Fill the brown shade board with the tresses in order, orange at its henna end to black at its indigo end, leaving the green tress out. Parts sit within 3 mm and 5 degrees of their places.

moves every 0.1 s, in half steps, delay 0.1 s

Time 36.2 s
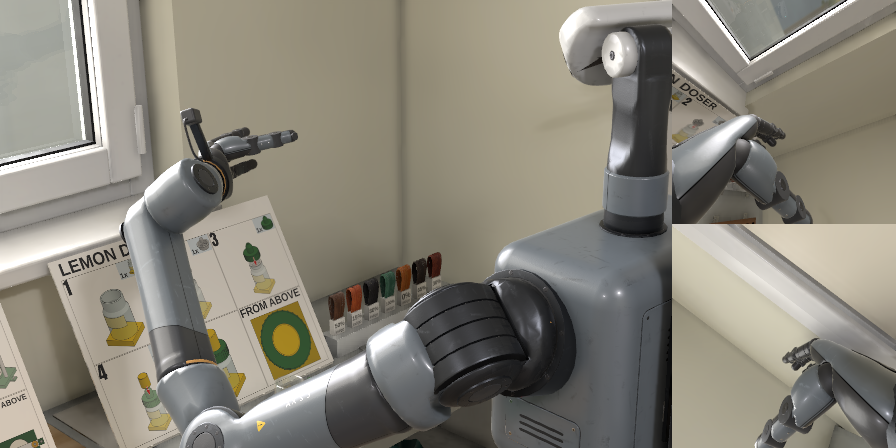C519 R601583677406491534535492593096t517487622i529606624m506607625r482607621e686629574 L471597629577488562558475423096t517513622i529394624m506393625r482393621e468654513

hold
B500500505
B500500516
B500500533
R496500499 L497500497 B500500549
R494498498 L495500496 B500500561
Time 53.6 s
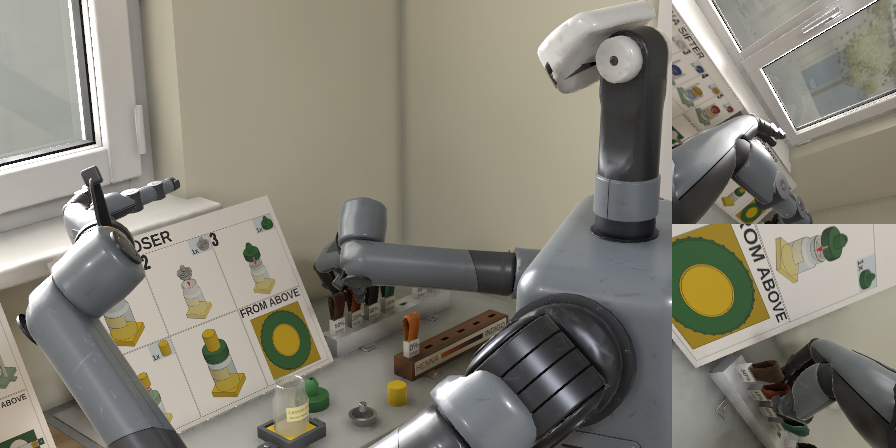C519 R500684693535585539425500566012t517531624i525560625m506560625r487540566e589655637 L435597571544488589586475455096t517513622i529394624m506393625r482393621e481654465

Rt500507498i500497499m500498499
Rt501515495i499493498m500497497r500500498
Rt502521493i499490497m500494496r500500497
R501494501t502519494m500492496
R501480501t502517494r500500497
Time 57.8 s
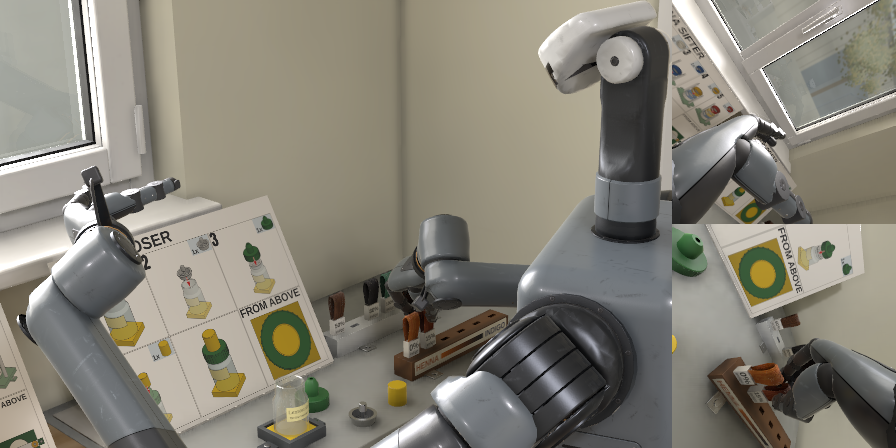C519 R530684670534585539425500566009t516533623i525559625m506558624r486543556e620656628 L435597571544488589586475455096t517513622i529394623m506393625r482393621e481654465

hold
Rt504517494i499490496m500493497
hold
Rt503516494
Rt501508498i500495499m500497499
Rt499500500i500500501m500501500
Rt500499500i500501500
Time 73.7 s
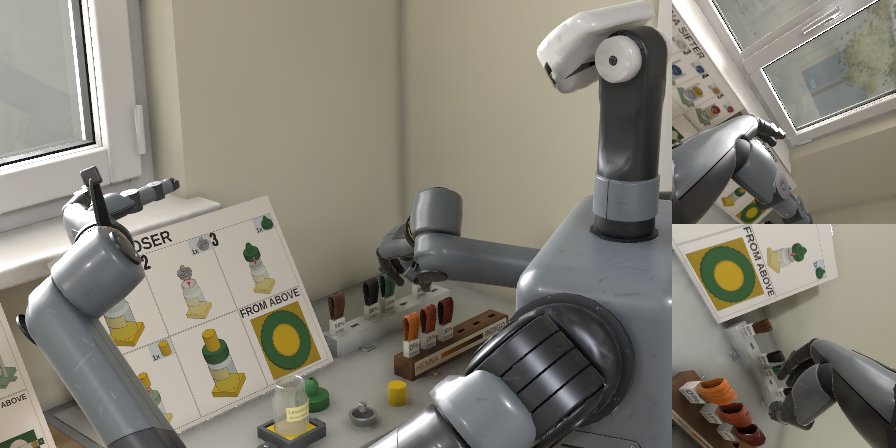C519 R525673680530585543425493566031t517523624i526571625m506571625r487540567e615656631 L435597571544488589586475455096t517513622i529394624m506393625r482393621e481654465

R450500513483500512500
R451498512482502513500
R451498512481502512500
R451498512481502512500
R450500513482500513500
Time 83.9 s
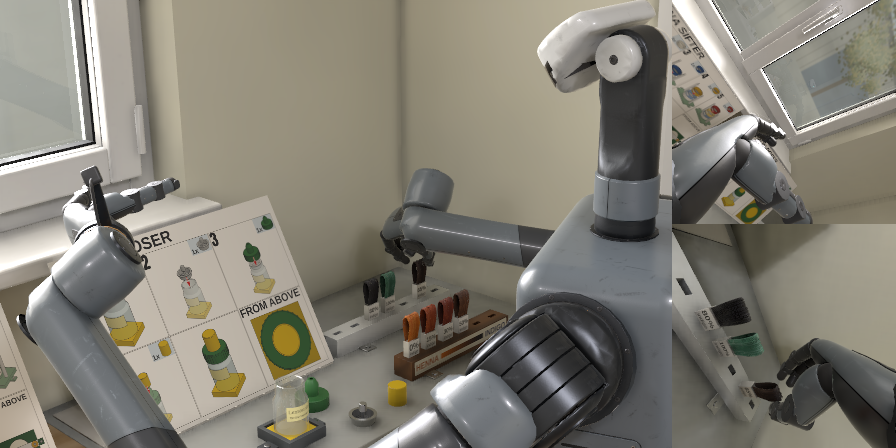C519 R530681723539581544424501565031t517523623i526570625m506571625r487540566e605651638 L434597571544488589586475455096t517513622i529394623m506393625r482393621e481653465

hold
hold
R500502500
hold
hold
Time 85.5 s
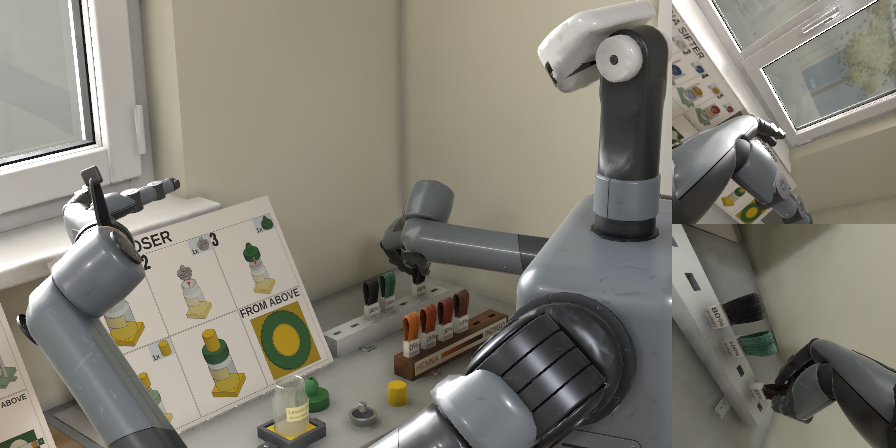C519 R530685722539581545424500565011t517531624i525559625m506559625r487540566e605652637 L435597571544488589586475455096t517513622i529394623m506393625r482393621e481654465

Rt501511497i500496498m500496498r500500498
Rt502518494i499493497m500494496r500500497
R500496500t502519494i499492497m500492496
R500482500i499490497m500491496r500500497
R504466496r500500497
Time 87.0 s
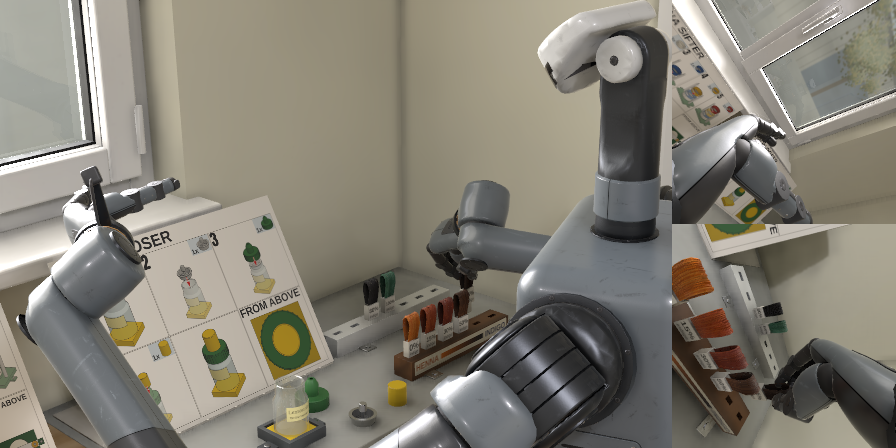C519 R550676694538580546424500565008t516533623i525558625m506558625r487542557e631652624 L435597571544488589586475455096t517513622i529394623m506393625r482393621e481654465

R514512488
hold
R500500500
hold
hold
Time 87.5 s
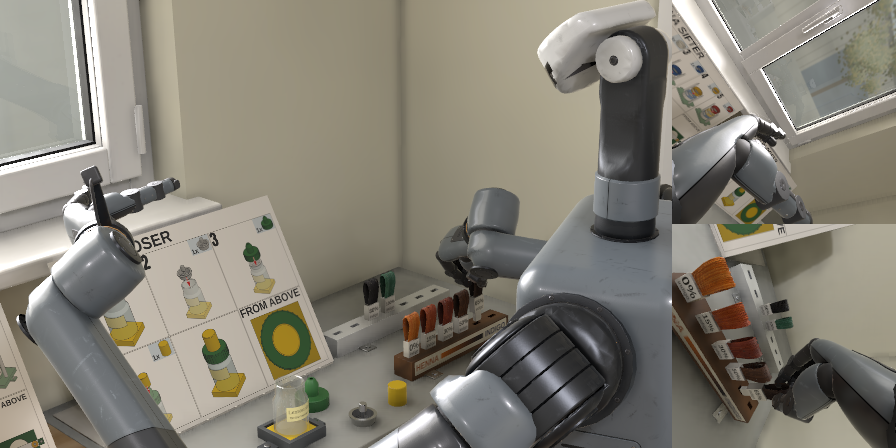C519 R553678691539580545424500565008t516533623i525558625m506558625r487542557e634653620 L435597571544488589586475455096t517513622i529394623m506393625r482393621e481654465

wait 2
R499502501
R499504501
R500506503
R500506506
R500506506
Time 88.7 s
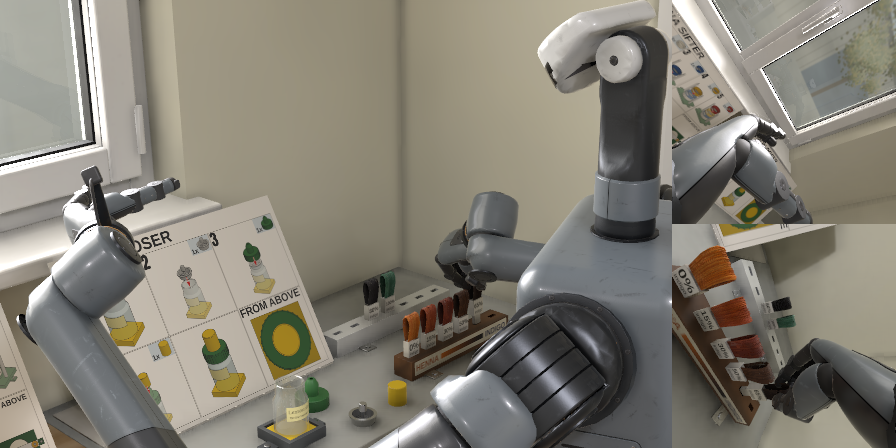C519 R553681693539580545424500565008t516533623i525558625m506558625r487542557e634653620 L435597571544488589586475455096t517513622i529394623m506393625r482393621e481654465

R501510499
R500510500
R500508500
R500508500
R500510500
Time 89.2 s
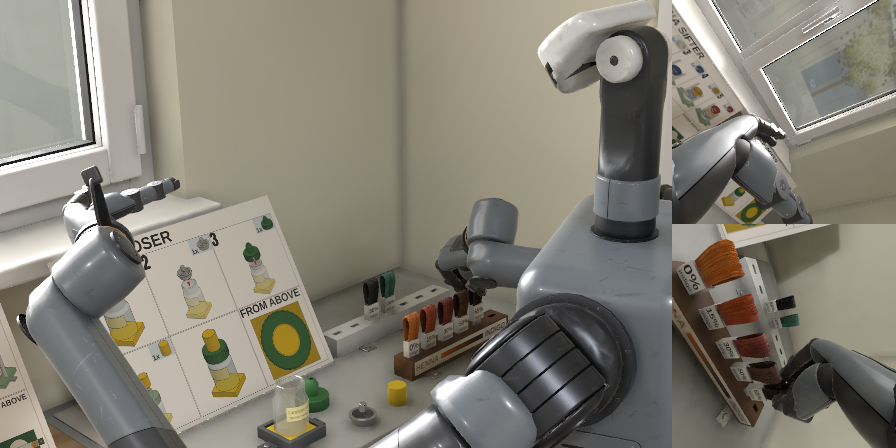C519 R553683693539580545424500565008t516533623i525558625m506558625r487542557e634654620 L435597571544488589586475455096t517513622i529394623m506393625r482393621e481654465

R500510500
hold
hold
hold
R499500501
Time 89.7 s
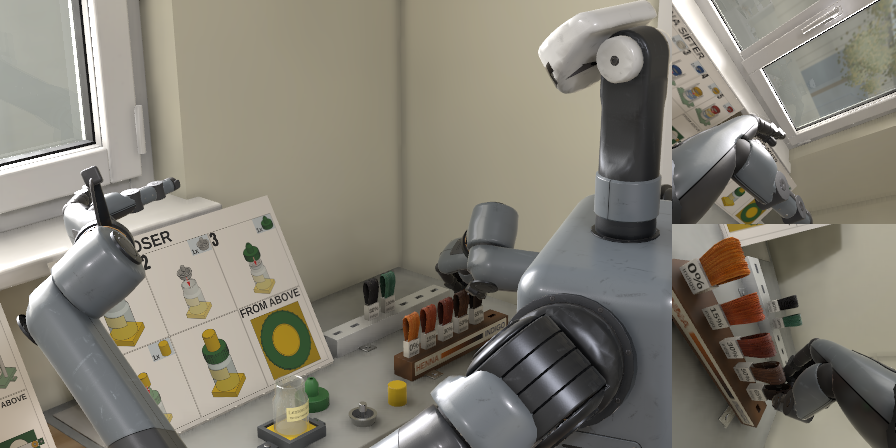C519 R553684693539580545424500565008t516533623i524558625m506558625r487542557e634655619 L435597571544488589586475455096t517513622i529394624m506393625r482393621e481654465

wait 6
Rt504518494m500492496r500501499
Rt503516495i499492497m500493497
Rt501507498i500496499m500497499
Rt499500500i500501500m500501500r500499501
Rt500499500
Rt500499500i500502500m500502500
R500500500t500499500i500502500m500502500
Rt500497500i500504500m500504500
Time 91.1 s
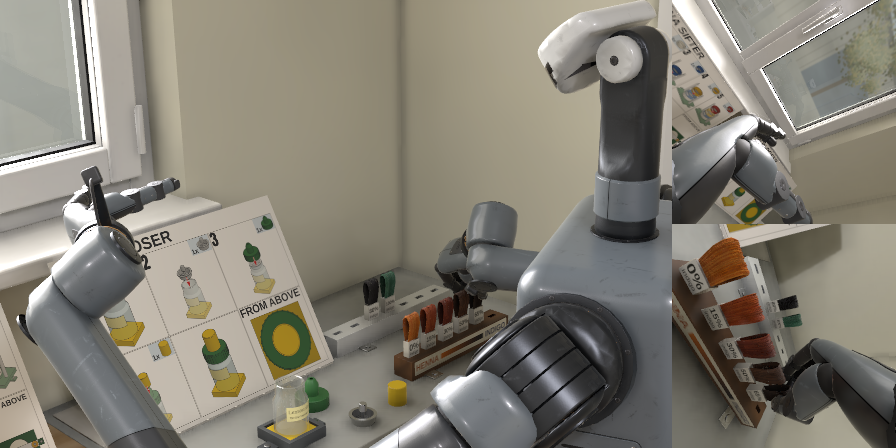C519 R553684693539580545424500565013t516530624i525560625m506560625r487542557e633655619 L435597571544488589586475455096t517513622i529394624m506393625r482393621e481654465

Rt501491500i501510500m500510500r500499504
Rt501490499i501510500m500510500r500498506
Rt500495500m500507500r500498506
Rr500500505
Rt500502500r500500504
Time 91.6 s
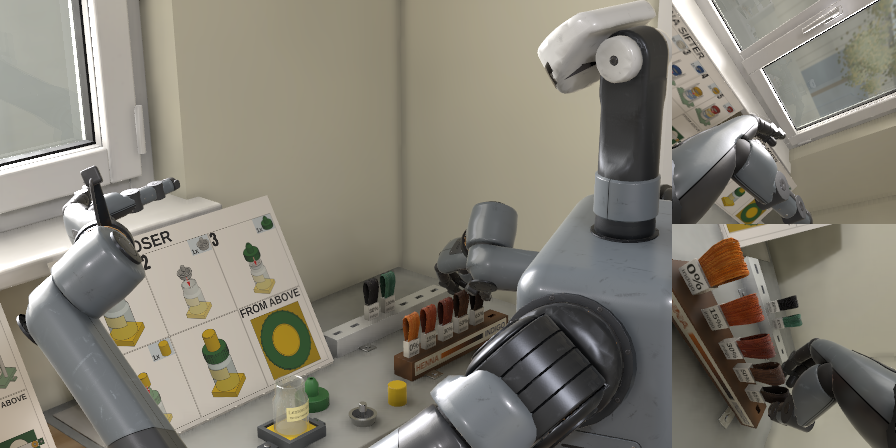C519 R552684693539580545424500565033t517521624i526571625m506570625r487540563e633655619 L435597571544488589586475455096t517513622i529394623m506393625r482393621e481654465

hold
hold
hold
R501484499
R500462500
R482450502
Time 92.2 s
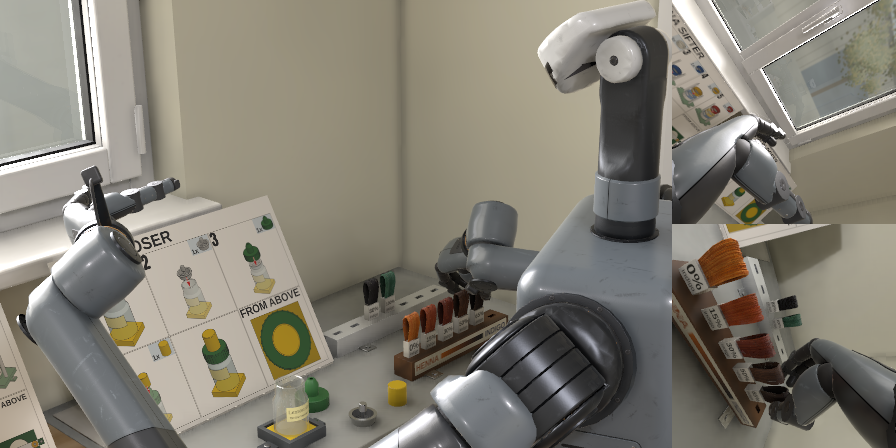C519 R553683693539580545424500565032t517523623i526571625m506571625r487540567e634654620 L435597571544488589586475455096t517513622i529394623m506393625r482393621e481654465

R455448507
R427464511499500501500
R409484516497502503500
R402496518496502504500
R400498516496500504500
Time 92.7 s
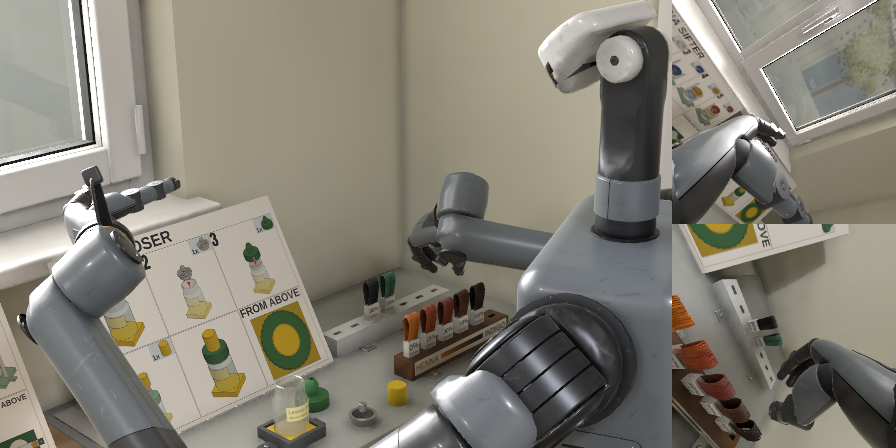C519 R538673695539581544424501565032t517523623i526571625m506571625r487540567e621652630 L435597571544488589586475455096t517513622i529394623m506393625r482393621e481654465

R400500516496500504500
R400502516496500504500
R417522513
R439546509
R468554505500498503500
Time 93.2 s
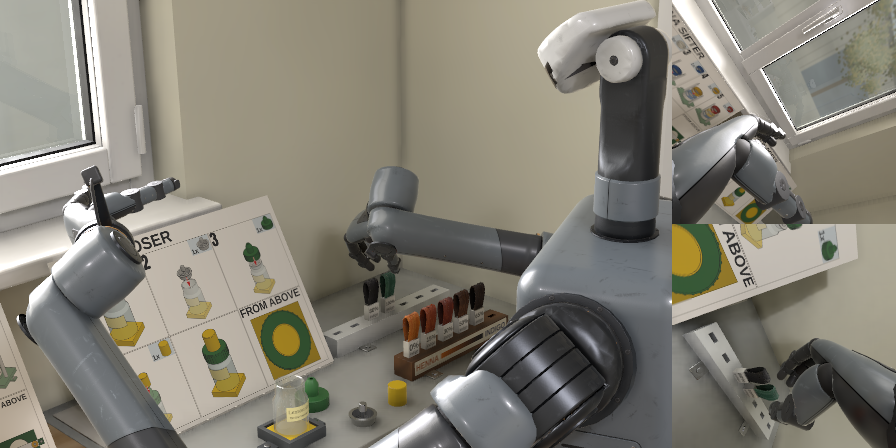C519 R512675700537583541425501566032t517523623i526571625m506571625r487540567e597653638 L434597571544488589586475455096t517513622i529394624m506393625r482393621e481654465

R490548502
R501532499
R501514499
hold
hold
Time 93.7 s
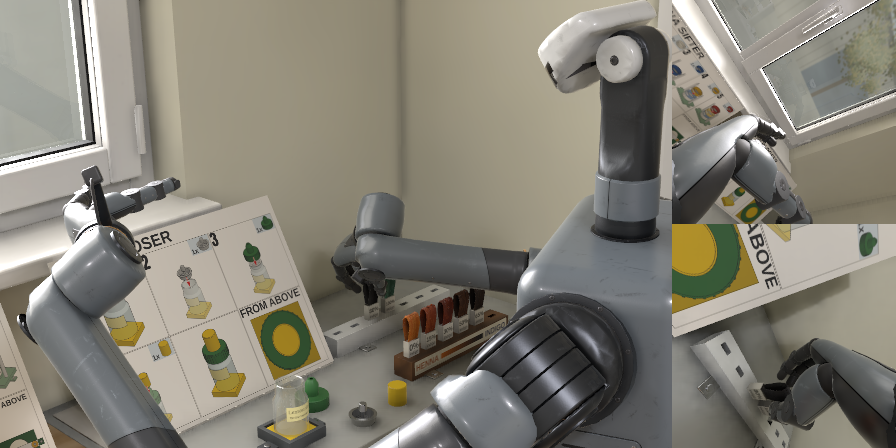C519 R508684700536584541424501565032t517523623i526571625m506571625r487540567e594656636 L435597571544488589586475455096t517513622i529394624m506393625r482393621e481654465

hold
Rt500504500i500495500m500496500
Rt500505500i499494500m500495500
Ri499494500m500495500
Rt500504500i499494500m500495500
Rt500503500i499494500m500495500
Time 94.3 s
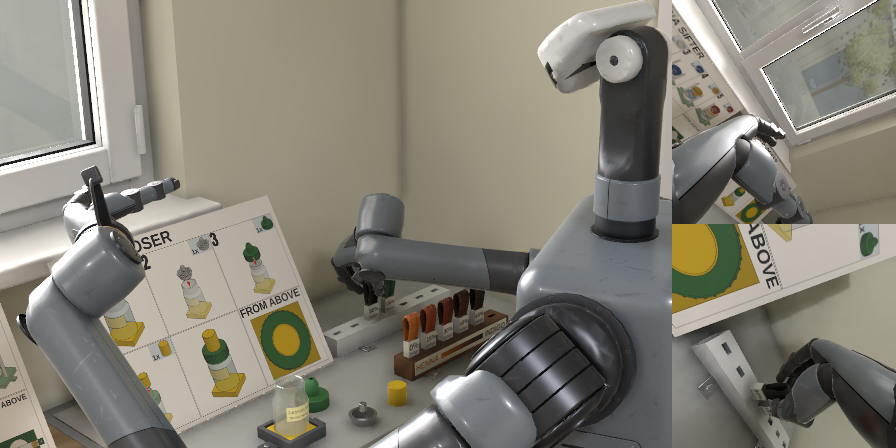C519 R508685700536584541424500565022t517527623i525566625m506566625r487540567e594656636 L435597571544488589586475455096t517513622i529394624m506393625r482393621e481654465

Rt500504500i499494500m500495500
Rt500504500i499493500m500495500
Rt500504500i499493500m500495500
Rt500499500i500498499m500495500
Rt500502500i500498499m500499500
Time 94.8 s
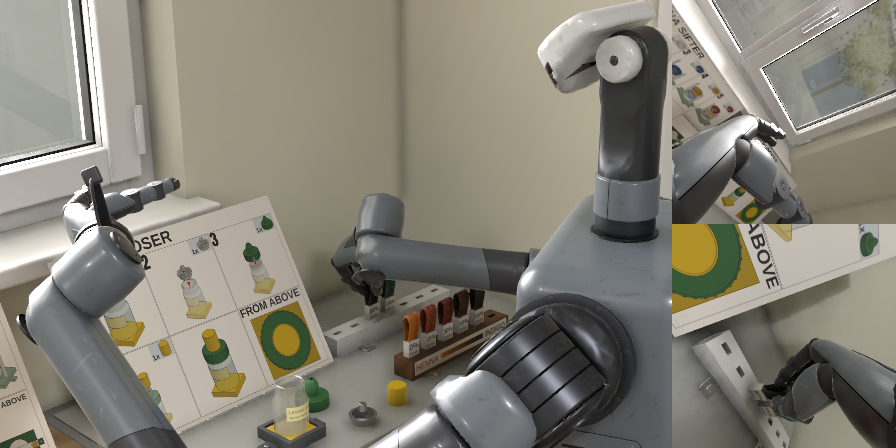C519 R508685700536584541424500565011t516531624i524558626m506559625r487540567e594656636 L435597571544488589586475455096t517513622i529394623m506393625r482393621e481654465

Rt501510497i499493497m500497498r500500499
Rt502518495i499490497m500495497r500500497
R500494500t502521493i499488496m500492496
R500476500r500500497e500488508
R507462493r500500497e507484510
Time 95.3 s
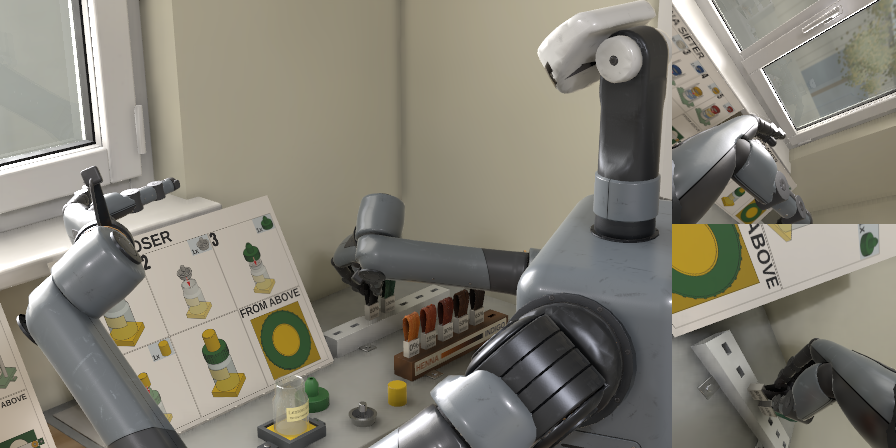C519 R508684700536584541424500565009t516532624i524557625m506557624r487540564e594656636 L435597571544488589586475455096t517513622i529394623m506393625r482393621e481654465

R527460474r500500497
R553468467r500500497
R581482483
R599494505t503519494m500492496r500501497
R604498523
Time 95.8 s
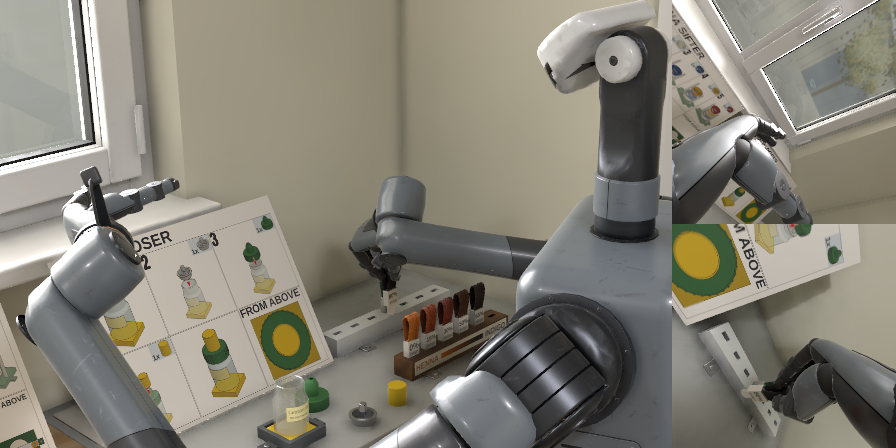C519 R519676696535584541424500565008t516532623i524556625m506558624r487540560e605653636 L434597571544488589586475455096t517513622i529394624m506393625r482393621e481654465

R603498533
R603500536r500501499
R602500529
R594500505
R580504484r500501499
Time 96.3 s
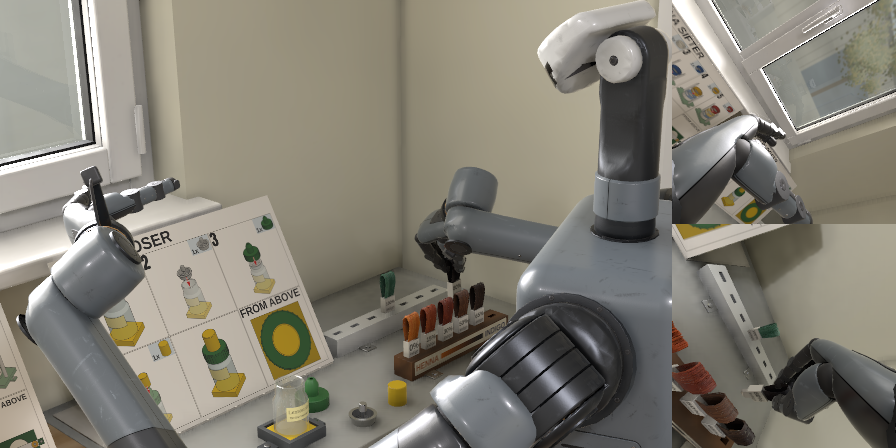C519 R547676703535584541424500565008t516532623i524556625m506558624r487542557e626651628 L435597571544488589586475455096t517513622i529394624m506393625r482393621e481654465

R556512475
R532514478
R514510488
hold
R500500500
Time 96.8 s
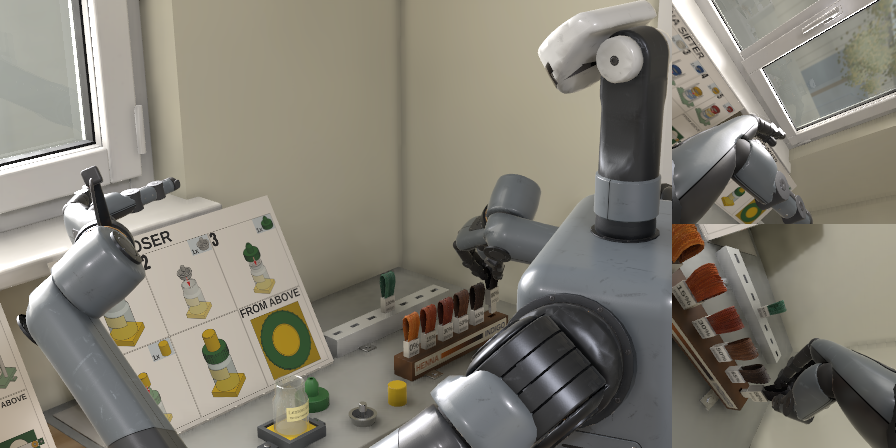C519 R560678699535584541424500566008t516532623i524556625m506558624r486543556e637653618 L435597571544488589586475455096t517513622i529394624m506393625r482393621e481654465

hold
hold
hold
R497502500
R496504502
R497506503
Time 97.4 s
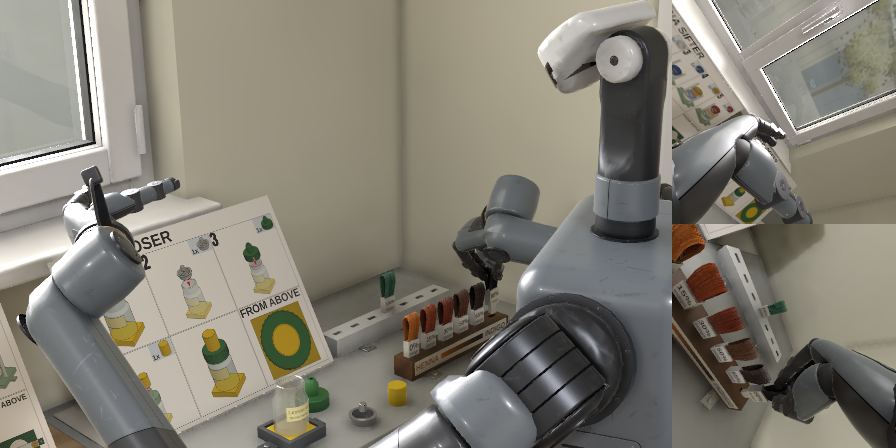C519 R560678699536584541425500566008t516532623i524556625m506558624r486543556e636653618 L435597571544488589586475455096t517513622i529394623m506393625r482393621e481654465

R500506506
R500506506
R500508506
R500508506t504519494
R502508504
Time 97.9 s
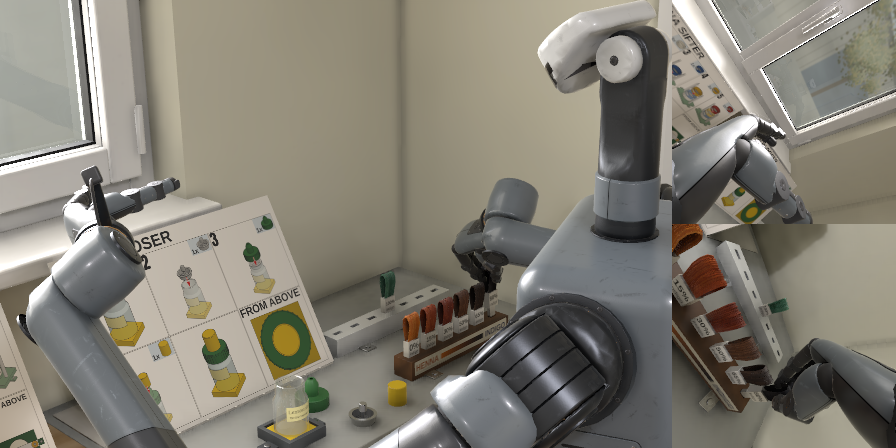C519 R560680700536584541425500566008t516532623i524556625m506558624r486543556e636653618 L435597571544488589586475455096t517513622i529394623m506393625r482393621e481654465

R501508501
R501510499e504496498
R501510499
R500508500
R500508500
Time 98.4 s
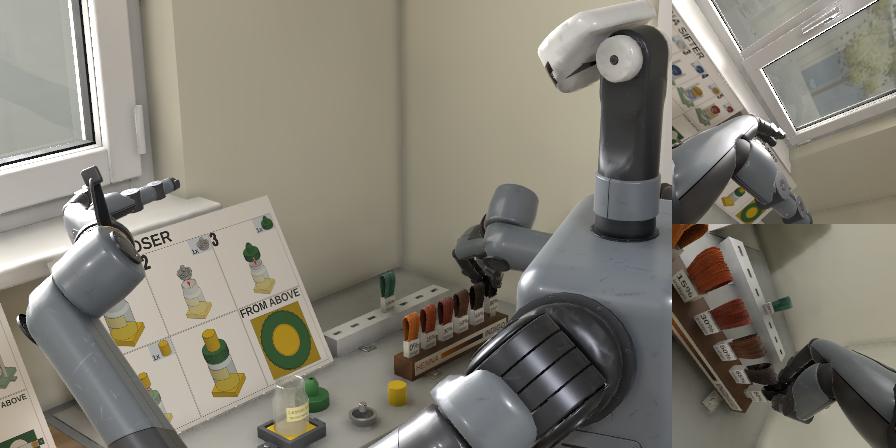C519 R560683700536584541425500566008t517532624i524557625m506557624r486543556e636653618 L435597571544488589586475455096t517513622i529394623m506393625r482393621e481654465

R500510500
R500510500
R500508500
hold
R499502501
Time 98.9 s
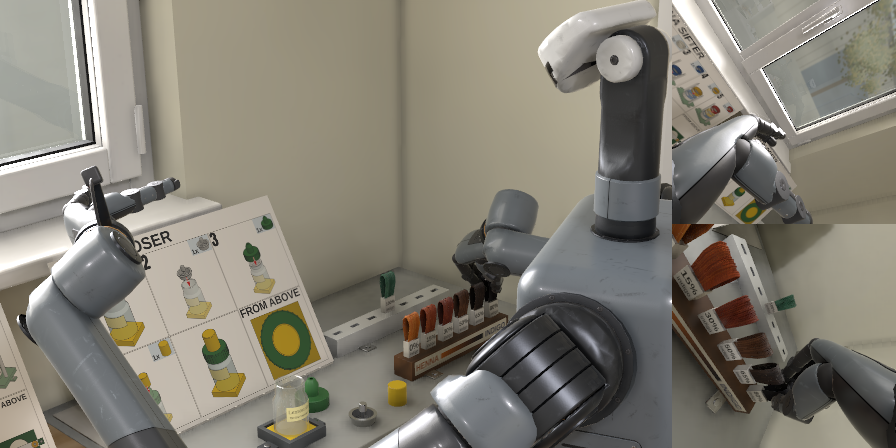C519 R560685700536584541425500566008t517532624i524557625m506557624r486543556e636653618 L435597571544488589586475455096t517513622i529394623m506393625r482393621e481654465

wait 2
Rt502513496i499492497m500495498
Rt500503499i500498499m500499499
R500502500t500499500i500501500m500501500
Rt500499500i500502500m500502500
Rt500499500i500502500m500502500
Rt500498500i500502500m500503500
Rt501494500i501508500m500507500r500499502
Rt501490499i501512499m500511500r500498506
Rt500493500r500497507
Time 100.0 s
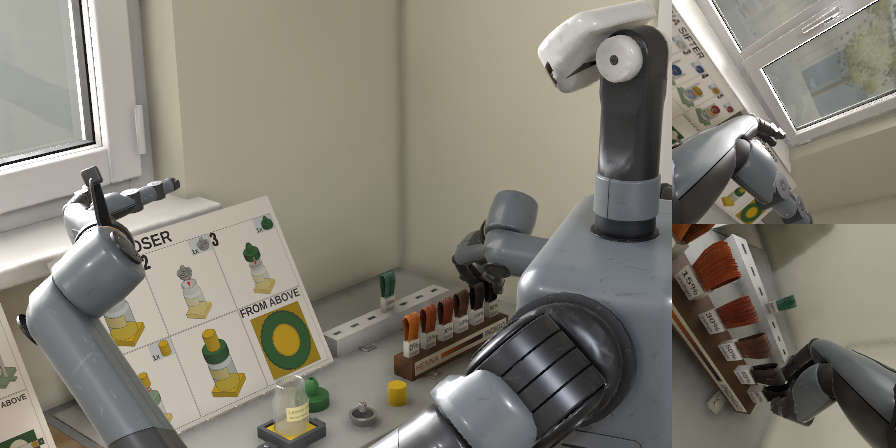C519 R560685700536584541425500566018t517528624i525561625m506562624r486542557e636654618 L435597571544488589586475455096t517513622i529394623m506393625r482393621e481654465

Rt500498500r500499506
Rr500500504
Rt500502500r500500503
Rr500500502
R500498500i500499500
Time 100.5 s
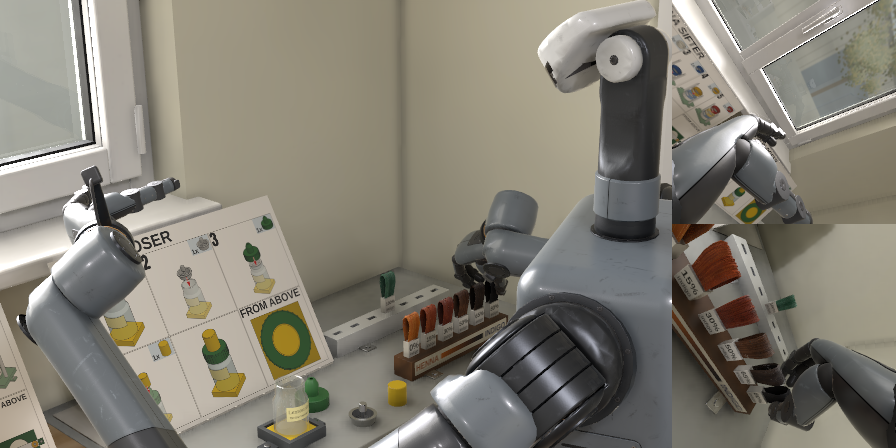C519 R560685701536584541425500566032t517522624i526571624m506571624r487540566e636654618 L435597571544488589586475455096t517513622i529394624m506393625r482393621e481654465

R500490500
R500472500
R500452497
R498432490
R496426475
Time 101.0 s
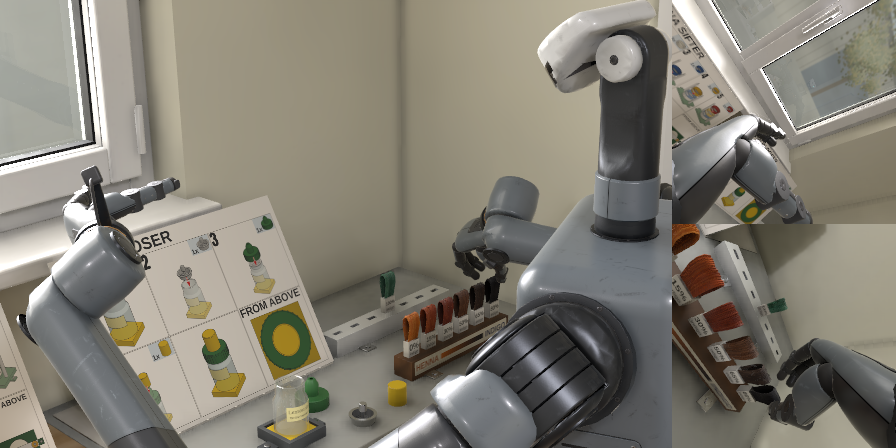C519 R560677700536584541425500566031t517523623i526570624m506571624r487540566e636652619 L435597571544488589586475455096t517513622i529394623m506393625r482393621e481654465

R492440446
R490458423
R488474416e515496490
R489486421
R492492438
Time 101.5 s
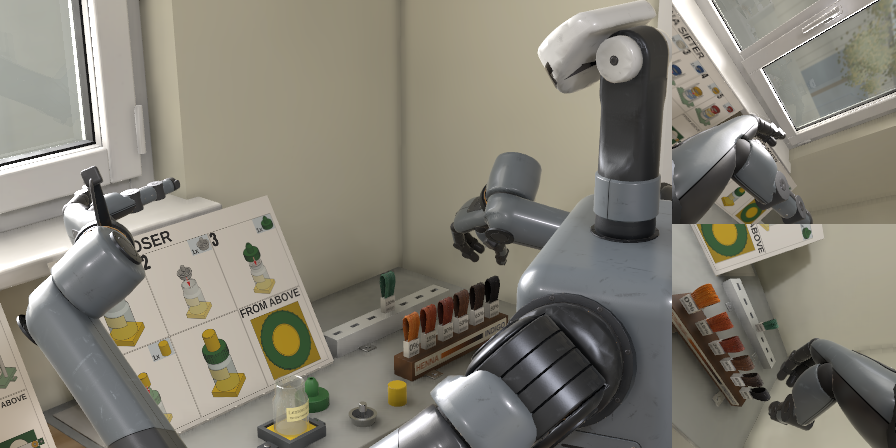C519 R558664683535584541424500565031t517523623i526570624m506571624r487540566e638650618 L435597571544488589586475455096t517513622i529394623m506393625r482393621e481654465

R496496458
hold
R498500496
hold
R500500500
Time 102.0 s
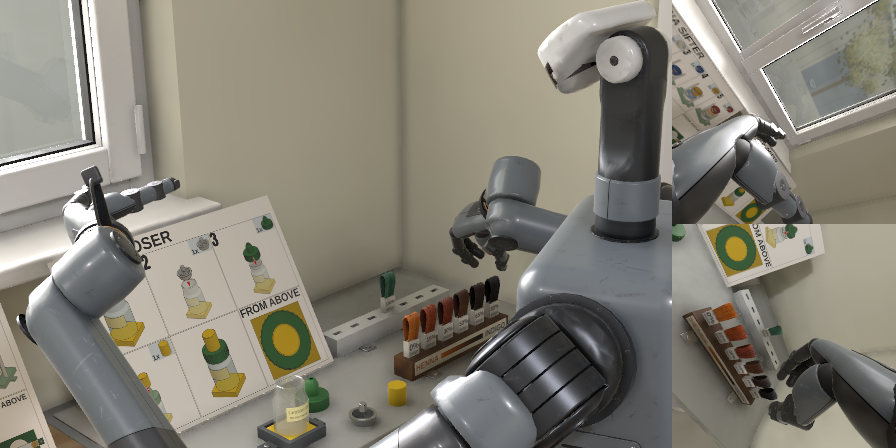C519 R557664676536584541425500566031t517523623i526570624m506571624r487540566e639650617 L435597571544488589586475455096t517513622i529394624m506393625r482393621e481654465

hold
hold
hold
hold
hold
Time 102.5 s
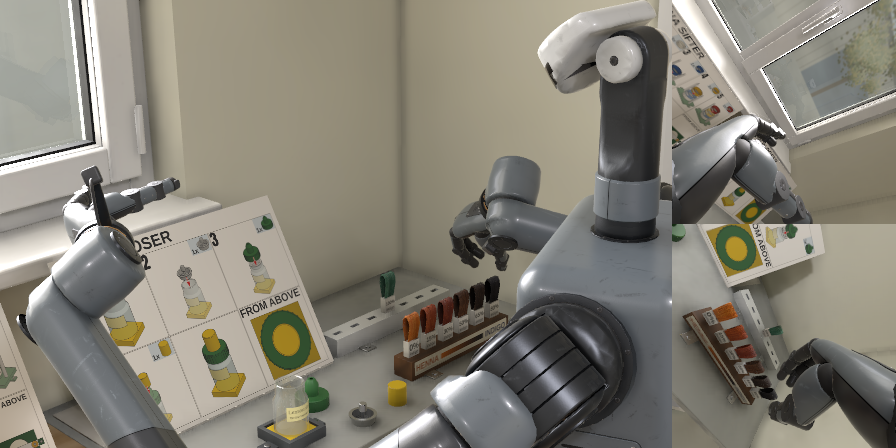C519 R557664676536584541425500566031t517523623i526570624m506571624r487540566e639650617 L435597571544488589586475455096t517513622i529394624m506393625r482393621e481654465

hold
hold
